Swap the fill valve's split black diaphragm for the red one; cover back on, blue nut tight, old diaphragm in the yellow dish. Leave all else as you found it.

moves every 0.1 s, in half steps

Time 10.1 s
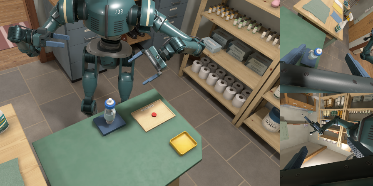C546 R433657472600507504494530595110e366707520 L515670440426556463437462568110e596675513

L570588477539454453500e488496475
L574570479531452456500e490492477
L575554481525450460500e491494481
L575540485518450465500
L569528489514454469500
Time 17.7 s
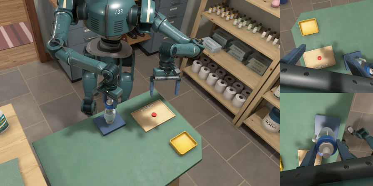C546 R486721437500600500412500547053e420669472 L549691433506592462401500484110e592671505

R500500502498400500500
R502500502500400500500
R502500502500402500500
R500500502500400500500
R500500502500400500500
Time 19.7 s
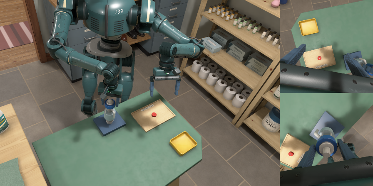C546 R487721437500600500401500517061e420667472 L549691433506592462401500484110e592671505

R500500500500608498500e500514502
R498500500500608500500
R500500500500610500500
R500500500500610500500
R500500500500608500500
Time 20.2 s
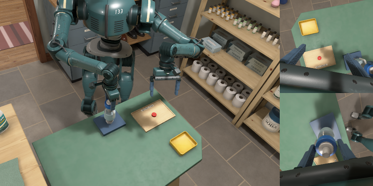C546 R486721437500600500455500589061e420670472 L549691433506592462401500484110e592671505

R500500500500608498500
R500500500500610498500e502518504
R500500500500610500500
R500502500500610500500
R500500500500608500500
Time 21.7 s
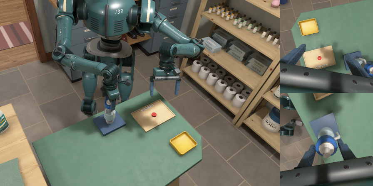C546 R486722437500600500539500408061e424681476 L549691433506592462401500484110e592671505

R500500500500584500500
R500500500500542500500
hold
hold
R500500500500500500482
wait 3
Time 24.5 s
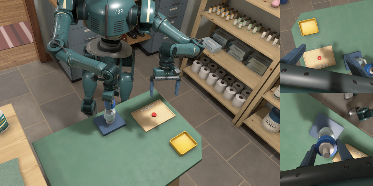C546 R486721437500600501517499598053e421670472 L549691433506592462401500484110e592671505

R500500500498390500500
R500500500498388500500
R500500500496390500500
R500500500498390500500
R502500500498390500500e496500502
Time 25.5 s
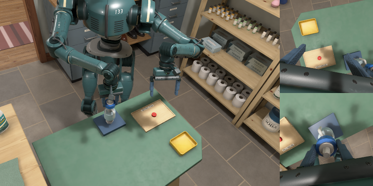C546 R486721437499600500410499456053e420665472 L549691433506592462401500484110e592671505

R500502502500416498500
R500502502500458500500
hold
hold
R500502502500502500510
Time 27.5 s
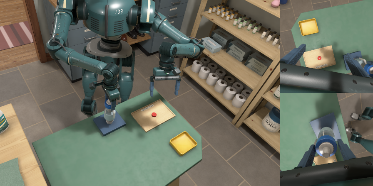C546 R486721437500600500462500592061e420669472 L549691433506592462401500484110e592671505

R500500500500610500500e504518504
R500500500500608500500
R500502500500610500500
R500500500500610500500
R500500500500608500500
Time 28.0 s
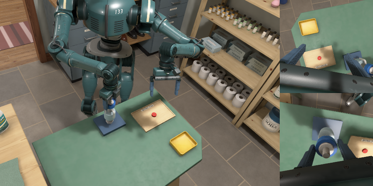C546 R486721437500600500561500579061e421672473 L549691433506592462401500484110e592671505

R500500500500608498500
R500500500500610500500
R500500500500612500500
R502500500500612500500
R500502500500610500500
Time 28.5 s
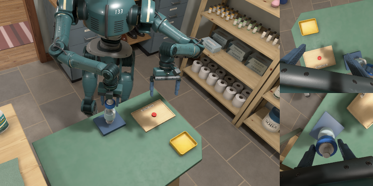C546 R486721437500600500599500487061e422675474 L549691433506592462401500484110e592671505

R500500500500608500500e506518506
R500500500500610500500
R500500500500610500500
R498500500500612500500
R500502500500602498500
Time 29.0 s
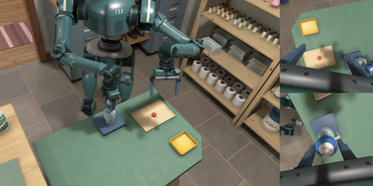C546 R486721437500600500538500408061e423679475 L549691433506592462401500484110e592671505

R500502500500562500500
R500500500500522500500
hold
R500500500500500500482
hold
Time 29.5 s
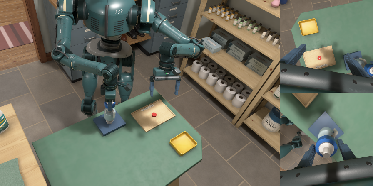C546 R486722437500600500511500401059e424681476 L549691433506592462401500484110e592671505

hold
hold
R500500502500492500500
R500500502500452500500
R500500502500410500500e496492496
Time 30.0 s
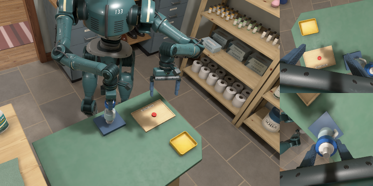C546 R486722437500600500525500403053e423680475 L549691433506592462401500484110e592671505

R500500502500392500500
R500500502500388502500
R500500502500390502500
R500500502500388500500
R500500502500388500500
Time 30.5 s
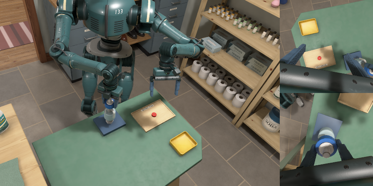C546 R486721437500600500596500471053e422676474 L549691433506592462401500484110e592671505

R500500502500388502500
R500500502498388502500
R500500502498388500500
R500500502500388502500e498494500
R500500502500388502500
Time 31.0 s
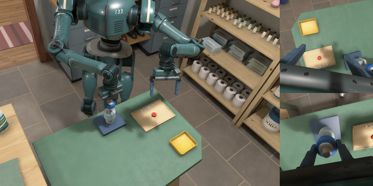C546 R486721437500600500572499569053e421672473 L549691433506592462401500484110e592671505

R500500502498388502500
R500500502498388502500
R500500502498390502500
R500500500498388502500
R500500500498388502500
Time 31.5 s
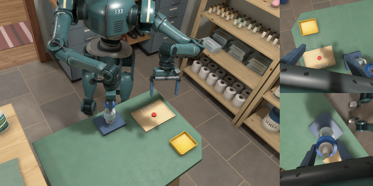C546 R486721437500600501476499597053e420669472 L549691433506592462401500484110e592671505

R500500500498390500500
R500500500498390500500
R500502500498388500500
R500502500498390500500
R500502500498390500500
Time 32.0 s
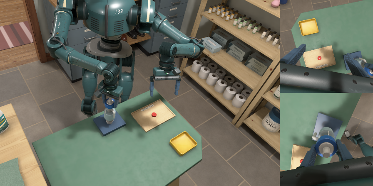C546 R486721437499600501407499538053e420666472 L549691433506592462401500484110e592671505

R500502500498388498500e494502500
R500502500498388498500
R500502500498390498500
R502502500500398498500
R502502500500438500500
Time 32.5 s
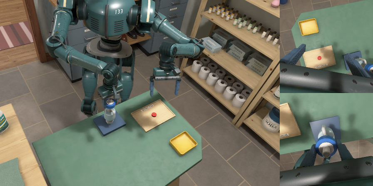C546 R486721437500600500426500433053e420665471 L549691433506592462401500484110e592671505

R502502500500476500500
hold
hold
R502502500500502498510
R502502500500502498508
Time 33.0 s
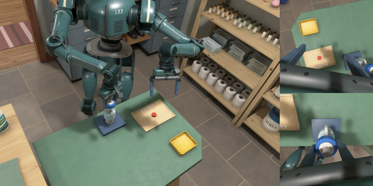C546 R486721437500600500434500425059e420665471 L549691433506592462401500484110e592671505

hold
hold
R500500500500508500500
R500500500500546500500
R500500500500588500500
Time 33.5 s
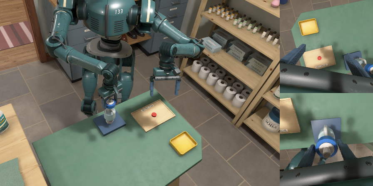C546 R486722437500600500423500436061e420665471 L549691433506592462401500484110e592671505

R500500500500606500500
R500500500502608500500
R500500500502610500500
R500500500500610500500e498514504
R498500500500610500500
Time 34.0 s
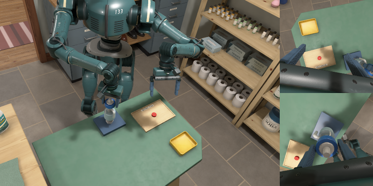C546 R487721437500600500405500533061e420667472 L549691433506592462401500484110e592671505

R498500500500610498500
R500500498500610498500
R500500500500608500500
R502500500500610500500
R500500500500608500500
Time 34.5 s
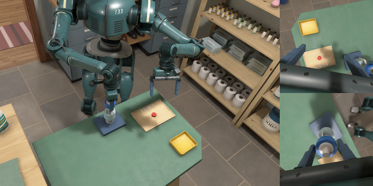C546 R486721437500600500470500596061e420669472 L549691433506592462401500484110e592671505

R498500500500610500500
R500500500500610500500e502516504
R500500500500608500500
R500502502500610500500
R500500500500610500500
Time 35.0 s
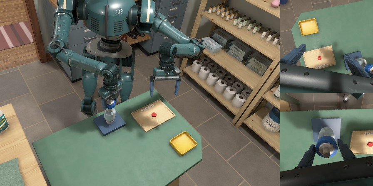C546 R486721437500600500575500566061e421672473 L549691433506592462401500484110e592671505

R502500500500610498500
R500500500500610500500
R500500500500610500500
R500500500500610500500e506520506
R500502502500608500500
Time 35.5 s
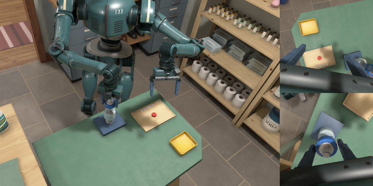C546 R486721437500600500595500469061e422676474 L549691433506592462401500484110e592671505

R500502500500610500500
R500500500500602500500
R500500500500562500500
R500500500500522500500
hold
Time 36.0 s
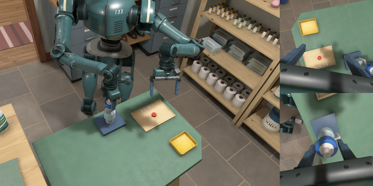C546 R486721437500600500553500415061e423679475 L549691433506592462401500484110e592671505

R500500500500500500482
hold
hold
hold
hold
R500498500
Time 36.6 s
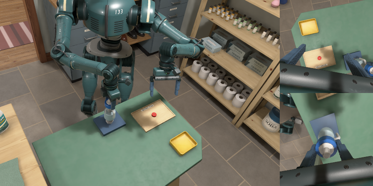C546 R486721437500600500553500415052e423679475 L549691433506592462401500484110e592671505

R500494500500492500500
R500494500500454500500
R500494500500412500500
R500494500500394500500
R500494500500392500500
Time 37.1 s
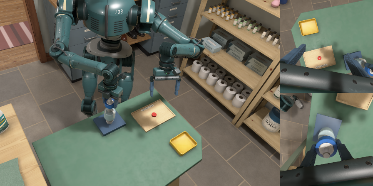C546 R486721437500600500593500464052e422676474 L549691433506592462401500484110e592671505

R500494500500392500500
R500494500500390500500
R500494500500388500500
R500494500498388502500e500490498
R500494500498390502500
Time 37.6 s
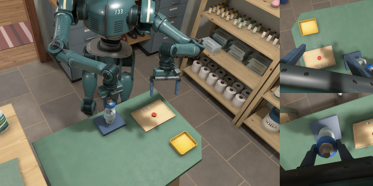C546 R486721437500600501577499563052e421673473 L549691433506592462401500484110e592671505

R500494500498392502500
R500494500498392500500
R500494500498388500500
R500496500498388500500
R502496500498392500500
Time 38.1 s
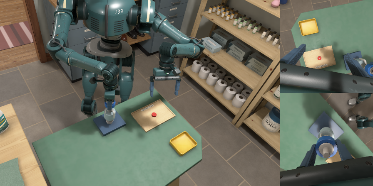C546 R486721437500600501485499599052e420669472 L549691433506592462401500484110e592671505

R502496500498390500500
R502496500498390500500
R500496500498390500500
R500496500498390500500
R502496502498390500500e496496500
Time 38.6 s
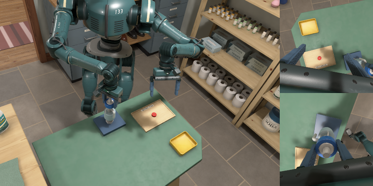C546 R486721437499600501411499546052e420666472 L549691433506592462401500484110e592671505

R502496502498392498500
R502496502498390498500
R500496502498390498500
R500496502498390498500
R500496502500396498500
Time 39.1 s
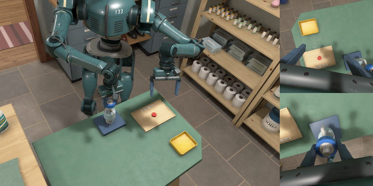C546 R486721437500600500415500447052e420664471 L549691433506592462401500484110e592671505

R500496502500438500500
R500498500500480502500
hold
R500500500500500500500
hold
hold
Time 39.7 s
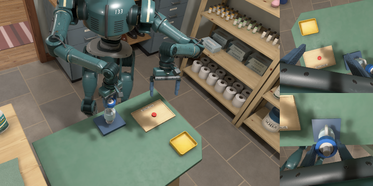C546 R487720437500600500433500426052e420664471 L549691433506592462401500484110e592671505

R500476500
R498452500
R498440500
R494440494498502500500 L494500502500502500460
R478448472492506495500 L466506502500508500460
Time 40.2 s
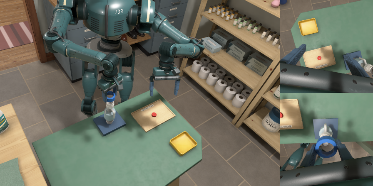C546 R485707435500600498432499426052e419658471 L548691433505592462401500485104e592671504

R457456451484512493500 L432514501498516500460
R439464432479518491500 L408518504498522500460
R431468423477518490500 L397520505498526500460
R429470421475520490500e439498506 L393522505500526500460
R427470419473520488500 L391522505500526500462
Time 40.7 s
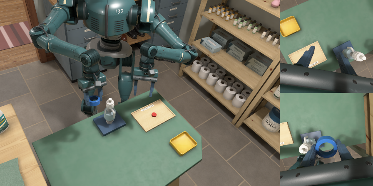C546 R468698416508597477421492440052e405654471 L522697434497592461400500507059e583676495

R427472419473520488500 L391522505498526502500
R429470421475520490500 L391522505498526502500
R440474434478516492500 L393520505500526500500
R455480449482512493500 L397520505498526500500
R474488470490508495500 L411518506498522502500
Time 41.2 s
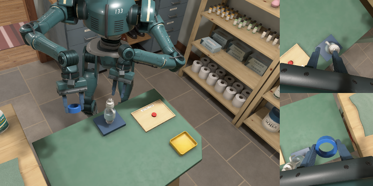C546 R452691398510590457412488454052e394653474 L492703436488591461405501532034e566680483

L435512506500516502500
L466506502
L490502499500504500500
L500500500
hold
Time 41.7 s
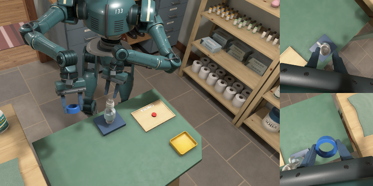C546 R452691398510589457411488455052e393653474 L486704436485591462407500537034e560681481

L500502500
L498516496e500516504
L499530492
R500500500 L498534494
L498528498
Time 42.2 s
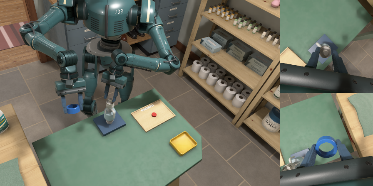C546 R452691398510590457411488455052e393653474 L485710435485592462407500537034e560684482

L500518500
hold
hold
L500500500500500500474
hold
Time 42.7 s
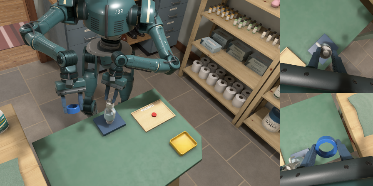C546 R452691398510590457411488455052e393653474 L485712435485591462407500537026e560685482

hold
hold
hold
hold
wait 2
L502476500
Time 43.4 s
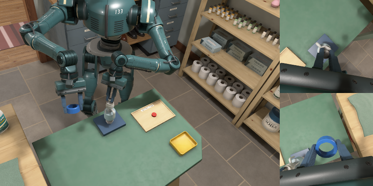C546 R452691398510590457411488455052e393653474 L486711435485592463407500537014e560685482

L506456496500498500500
L523472490500494500500
L541504481500490500500
L562532472500488500500
L574552467500484500500
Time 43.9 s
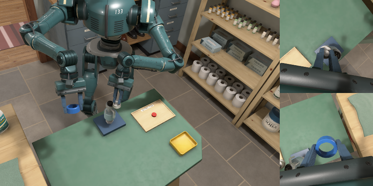C546 R452691398510590457411488455052e393653474 L496711430488592461404500529014e565683484

L576564467500482500500
L574566467498482500500
L572570469498482500500
L568572471500484500500
L566578470500482500500
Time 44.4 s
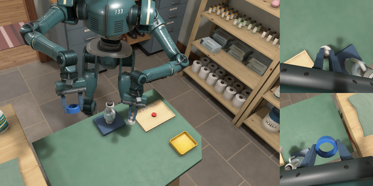C546 R452691398510590457411488455052e393653474 L516730421495591460401500513014e574688493

L562580472500482500500
L556576478498486500500
L545572481498488500500
L525558490
L508544497500498500500
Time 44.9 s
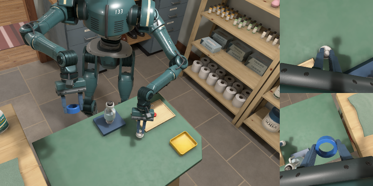C546 R452691398510590457411488455052e393653474 L528749416499591459400500502014e575694498

L502534500
L500528500
L500516500
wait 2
L500504502
L500502502502498500519
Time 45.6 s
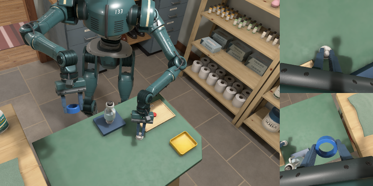C546 R452691398510590457411488455052e393653474 L528753416499591459400500502015e574696498

hold
L500500500500500500500
hold
hold
hold
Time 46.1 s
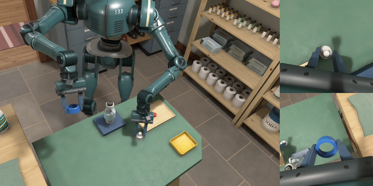C546 R452691398510590457411488455052e393653474 L528753416499591459400500501034e574696498

L498474500
L496444502500502500510
L483422507500506500500
L471412514502510498500
L461404515500514498500
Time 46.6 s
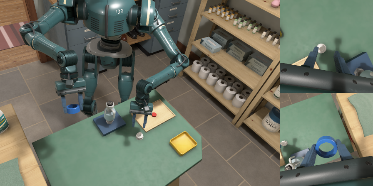C546 R452691398510590457411488455052e393653474 L523735418497591459400500507044e576691496

L455404517500516500500
L448406520502518500500
L442412526502518500500
L430426531502518500500
L419440535502518500500
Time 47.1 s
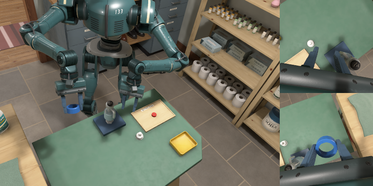C546 R452691398510590457411488455052e393653474 L509713424491592461403500522044e572684489

L409462540500518500500
L405478542500518500500
L419490537502514500500
L438498528502510500500
L465500514
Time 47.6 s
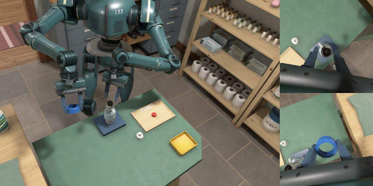C546 R452691398510590457411488455052e393653474 L486707435486592463407501536044e560683481

L488500505500502502500
hold
hold
L500522498
L500542498
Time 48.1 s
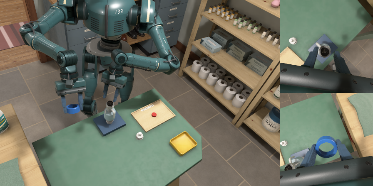C546 R452691398510590457411488455052e393653474 L485709435485592463407500537044e559684482

L502546498
L502536500
L500520502
hold
L500500500
L500500500500500500479
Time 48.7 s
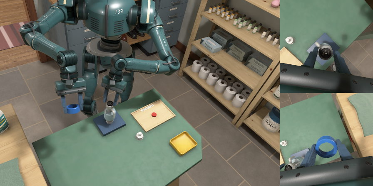C546 R452691398510590457411488455052e393653474 L486717435485592463407500537044e560687484

hold
hold
hold
hold
hold
